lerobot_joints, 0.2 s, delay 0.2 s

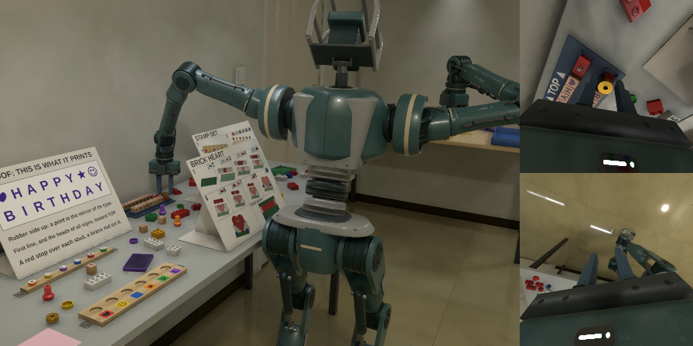R joints 121 71 -91 120 -67 108 114, 339 -300 345, 1 1 -100, -88 -48 -1, 31. L joints 34 118 -103 88 -44 34 -39, 53 676 45, -1 1 -100, 33 -95 -1, 32. Torso joints 374. Base. Camera -1436 -425 633, 87 41 -27, 43 -90 2
{"right_j1.pos": 120.6, "right_j2.pos": 71.1, "right_j3.pos": -91.1, "right_j4.pos": 120.3, "right_j5.pos": -66.7, "right_j6.pos": 107.9, "right_j7.pos": 114.1, "right_grip.pos": 28, "left_j1.pos": 34.5, "left_j2.pos": 118.0, "left_j3.pos": -103.2, "left_j4.pos": 88.2, "left_j5.pos": -44.3, "left_j6.pos": 34.3, "left_j7.pos": -39.0, "left_grip.pos": 29, "t1.pos": 374.2, "forward.pos": 0.0, "left.pos": 0.0, "turn_left.pos": 0.0}

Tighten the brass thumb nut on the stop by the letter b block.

{"right_j1.pos": 120.6, "right_j2.pos": 71.1, "right_j3.pos": -91.1, "right_j4.pos": 120.3, "right_j5.pos": -66.7, "right_j6.pos": 107.9, "right_j7.pos": 114.2, "right_grip.pos": 28, "left_j1.pos": 45.2, "left_j2.pos": 119.7, "left_j3.pos": -107.4, "left_j4.pos": 89.2, "left_j5.pos": -55.1, "left_j6.pos": 37.9, "left_j7.pos": -81.0, "left_grip.pos": 21, "t1.pos": 374.4, "forward.pos": 0.0, "left.pos": 0.0, "turn_left.pos": 0.0}
